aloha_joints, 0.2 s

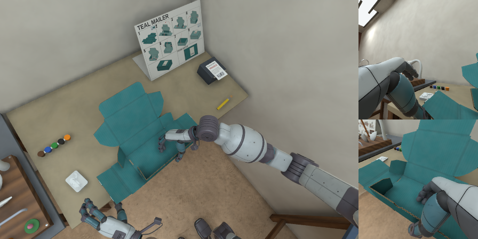R joints 27 29 -31 105 45 -69 30, 572 -59 34, -29 38 -88, 94 27 -20, 67, tips 22 11 153, 30 99 154, 8 99 152. L joints -9 17 -10 113 -76 -37 121, 568 285 77, 85 -2 -52, -42 -62 -67, 106, tips 21 6 153, 30 -121 155, 6 -121 155. Torso joints 551. Base. Camera 456 173 950, 22 -37 -90, -62 -76 16
[-0.150, 0.300, -0.180, 1.970, -1.327, -0.640, 2.112, 0.89, 0.021, 0.006, 0.153, 0.030, -0.121, 0.155, 0.006, -0.121, 0.155, 0.465, 0.511, -0.546, 1.833, 0.793, -1.200, 0.515, 0.56, 0.022, 0.011, 0.153, 0.030, 0.099, 0.154, 0.008, 0.099, 0.152, 0.551, 0.000, 0.000, 0.000]

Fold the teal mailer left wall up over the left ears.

[-0.130, 0.285, -0.158, 2.032, -1.055, -0.686, 1.973, 0.88, 0.022, 0.004, 0.154, 0.029, -0.120, 0.155, 0.006, -0.121, 0.155, 0.470, 0.506, -0.552, 1.809, 0.806, -1.219, 0.517, 0.56, 0.021, 0.014, 0.153, 0.030, 0.098, 0.155, 0.006, 0.100, 0.154, 0.550, 0.000, 0.000, 0.000]
